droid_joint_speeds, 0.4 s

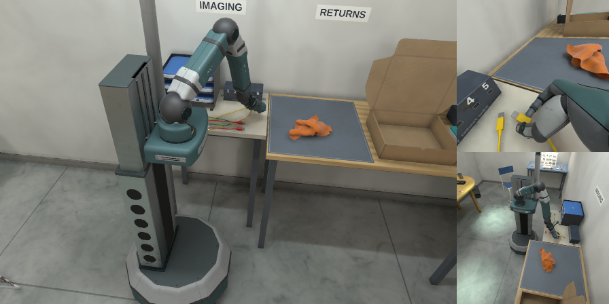R joints -59 48 114 -24 72, 325 519 834, -29 64 -71, 95 11 -28, 8, tips 20 18 123, 19 42 116, 6 40 64. Torso joints 649. Base. Camera 365 -939 1740, -9 76 -64, 99 14 2

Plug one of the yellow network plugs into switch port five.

[0.09, -0.45, -0.25, 1.62, -0.27, 1.00, 0.000, 0.000, 0.000, 0.000, 0.000, 0.000, 0.000, 0.000, 0.000, -0.001, 0.000, 0.000, 0.000]
